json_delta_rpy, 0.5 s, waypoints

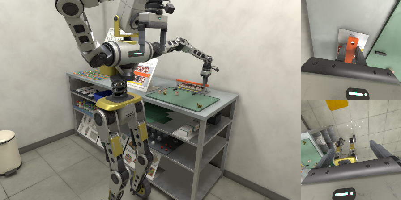R 365 -173 1268, 0 0 -100, 0 -100 0, 110. L 193 741 921, 0 0 -100, 1 -100 0, 26. Base. Camera 839 -754 1326, -60 73 -34, 76 64 2

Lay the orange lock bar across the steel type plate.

{"right": {"position": {"x": 0.0, "y": -0.1, "z": -0.1}}, "left": {"position": {"x": 1.6, "y": 0.0, "z": -2.8}, "rotation": {"roll": 0.0, "pitch": 2.5, "yaw": 0.0}, "grip": 0.09}}
